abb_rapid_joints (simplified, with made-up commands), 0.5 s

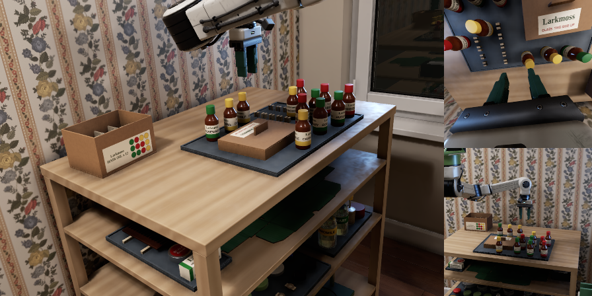R joints -12 72 75 81 -70 -102 -70, 795 -271 164, 0 0 -100, -8 100 0, 42. Torso joints 440. Base. Camera 50 644 412, 64 -67 -38, -74 -66 -8
MoveAbsJ [-11.6,72.0,75.0,81.5,-69.6,-101.5,-70.0], v10, fine, tool0;
g_MoveTo 41.7;
Set_torso [440.2];
Set_base [0.0,0.0,0.0];

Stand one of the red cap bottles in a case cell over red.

MoveAbsJ [7.0,73.6,73.5,71.5,-69.0,-99.6,-78.9], v300, fine, tool0;
Set_base [0.1,0.1,0.0];
